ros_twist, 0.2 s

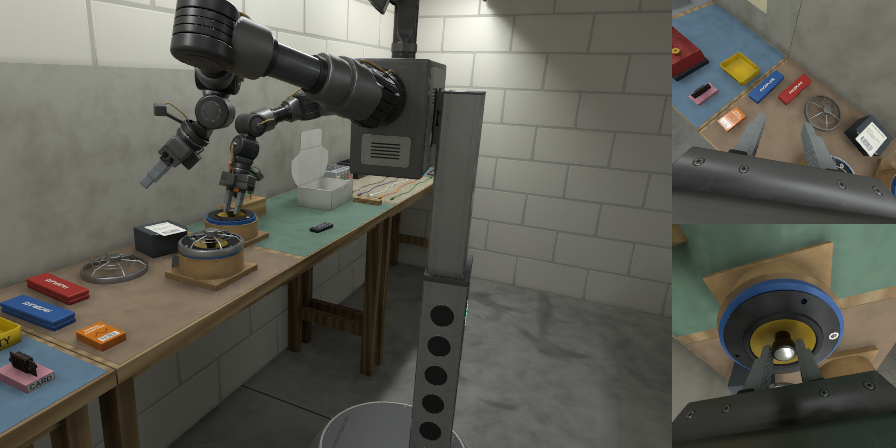R 595 -65 103, 7 35 -94, -99 17 0, 31. L 514 420 304, 66 24 -71, 34 -94 0, 50. Base. Camera -191 1304 531, 29 -91 -29, -95 -31 3

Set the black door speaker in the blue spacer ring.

right_twist: {linear: {x: 0.000, y: 0.000, z: 0.000}, angular: {x: 0.00, y: 0.00, z: 0.00}}
right_gripper: {position: 0.019}
left_twist: {linear: {x: 0.000, y: 0.000, z: 0.000}, angular: {x: 0.00, y: 0.00, z: 0.00}}
left_gripper: {position: 0.050}
cmd_vel: {linear: {x: 0.000, y: 0.000}, angular: {z: 0.00}}
